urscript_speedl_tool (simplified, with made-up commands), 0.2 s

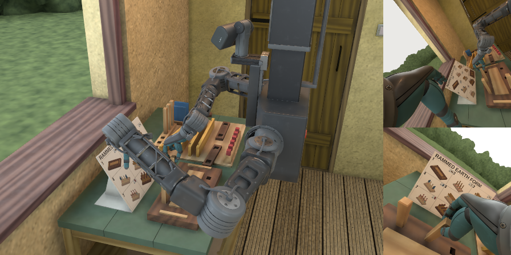R -78 922 1469, -1 100 -3, -94 1 34, 14, tips 15 30 124, 23 59 125, 7 60 125, -10 43 56. L -216 671 1111, -6 97 25, 22 26 -94, 96, tips 15 12 123, 21 -106 124, 4 -106 125, -13 -107 122. Base. Camera 1104, 0 46 89, 100 0 0

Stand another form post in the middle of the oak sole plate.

right: speedl(in_tool([-0.001, 0.001, 0.047, 0.00, 0.00, 0.00]), a=5)
right: rq_move(254)
right: set_thumb([0.000, 0.000, 0.000])
right: set_index([0.000, 0.000, 0.000])
right: set_middle([0.000, 0.000, 0.000])
right: set_ring([0.000, 0.000, 0.000])
left: speedl(in_tool([0.000, 0.000, 0.000, 0.00, 0.00, 0.00]), a=5)
left: rq_move(0)
left: set_thumb([0.000, 0.000, 0.000])
left: set_index([0.000, 0.000, 0.000])
left: set_middle([0.000, 0.000, 0.000])
left: set_ring([0.000, 0.000, 0.000])
set_base([0.000, 0.000, 0.00])
